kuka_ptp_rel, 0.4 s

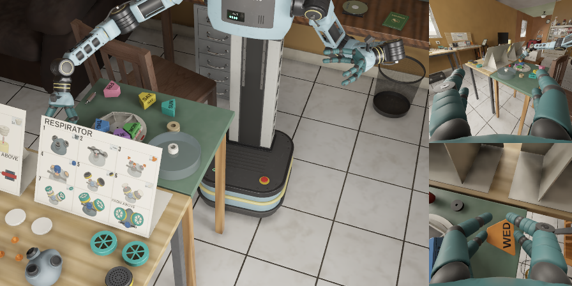R joints 37 57 -30 48 91 -49 45, 593 -570 63, 63 11 -77, 18 -98 0, 21, tips 19 -20 129, 19 17 128, -19 30 131, -19 -31 131. L joints -25 18 67 125 127 -96 33, 291 349 312, 58 -81 -7, -81 -58 -2, 112, tips 19 66 131, 19 -66 131, -19 -66 131, -19 66 131. Torso joints 679. Base. Camera 1819 370 1451, -67 -20 -71, -28 96 0

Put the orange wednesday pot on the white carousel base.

R: PTP_REL {A1 5.13, A2 -0.17, A3 -1.60, A4 4.51, A5 8.78, A6 -21.06, A7 -24.88}
R: GRIP(17.3)
R: SET_middle({middle_x 0.0, middle_y -1.1, middle_z 0.0})
L: PTP_REL {A1 0.08, A2 0.18, A3 -0.10, A4 0.05, A5 -0.06, A6 0.17, A7 0.19}
SET_torso({t1 -0.9})
